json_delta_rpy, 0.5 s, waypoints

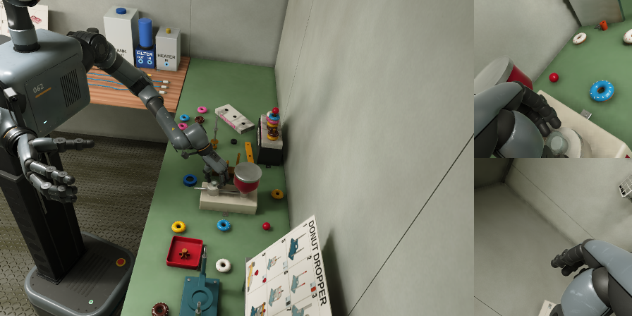R 489 -322 663, 93 37 -3, 37 -93 1, 96, tips 17 -13 122, 29 106 123, 6 107 125, -18 107 121. L 562 263 117, 1 0 -100, -100 4 -1, 34, tips 17 -21 124, 26 -71 125, 6 -72 124, -13 -40 65. Base. Camera 912 -717 1171, -20 73 -66, 92 36 12

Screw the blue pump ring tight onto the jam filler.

{"right": {"position": {"x": -1.1, "y": -0.1, "z": 0.2}}, "left": {"position": {"x": -25.9, "y": 11.3, "z": 40.0}, "rotation": {"roll": -0.2, "pitch": -2.0, "yaw": 10.9}, "grip": 0.82, "thumb": {"thumb_x": 0.0, "thumb_y": 22.6, "thumb_z": 0.1}, "index": {"index_x": 2.5, "index_y": -22.7, "index_z": 0.1}, "middle": {"middle_x": 0.0, "middle_y": -23.3, "middle_z": 0.1}, "ring": {"ring_x": -0.2, "ring_y": 0.0, "ring_z": 0.2}}}
